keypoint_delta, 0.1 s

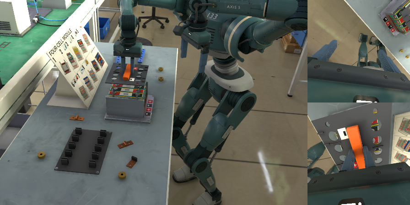R -84 634 1156, 0 100 -1, -100 0 9, 23. L 157 494 982, 0 100 0, -44 0 90, 110. Base. Camera 824, 2 57 82, 100 -4 0

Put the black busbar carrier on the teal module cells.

R500517494477500501524500497 L500500500 B500500500
